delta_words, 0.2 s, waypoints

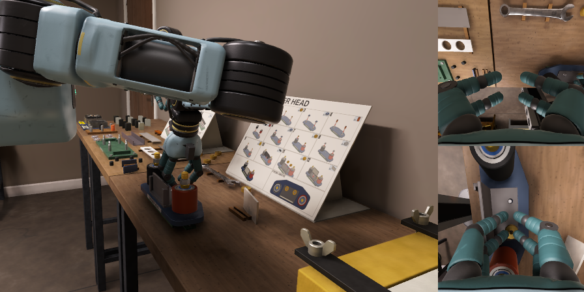R -90 260 781, -13 96 27, 90 0 43, 7, tips 19 -11 131, 19 11 131, -19 11 131, -19 -12 131. L -151 128 1059, 1 100 -1, 48 -1 -88, 24, tips 19 20 109, 19 -20 109, -19 -19 109, -19 20 109. Base. Camera 334, 1 21 98, 100 -3 0

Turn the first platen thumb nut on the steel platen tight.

R right 11 down 7 away 2 tipnear 3 cw 38 close 1t500500500i500500500m500501501r500500501 L right 2 cw 1 open 1t500500500i500500500m500500499r500500499 B500500500
